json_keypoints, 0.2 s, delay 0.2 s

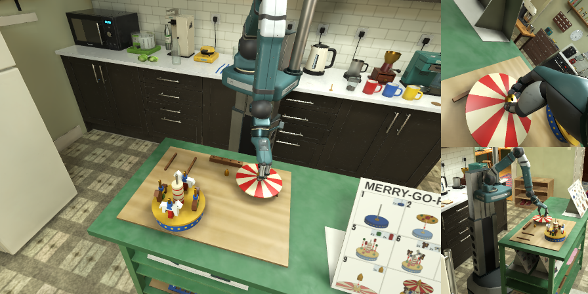R 421 298 971, 0 0 -100, 79 61 0, 17, tips 15 29 124, 21 61 126, 4 62 125. Base. Camera 1016 509 1543, -67 -44 -60, -58 81 5
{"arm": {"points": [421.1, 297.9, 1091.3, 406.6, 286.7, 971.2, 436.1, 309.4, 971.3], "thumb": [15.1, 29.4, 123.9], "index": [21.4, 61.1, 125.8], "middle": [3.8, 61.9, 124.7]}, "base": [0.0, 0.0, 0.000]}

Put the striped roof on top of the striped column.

{"arm": {"points": [478.5, 265.5, 1166.8, 469.2, 259.9, 1046.8, 488.4, 271.4, 1046.9], "thumb": [17.1, 48.3, 118.0], "index": [20.4, 47.9, 120.6], "middle": [4.8, 55.9, 122.6]}}
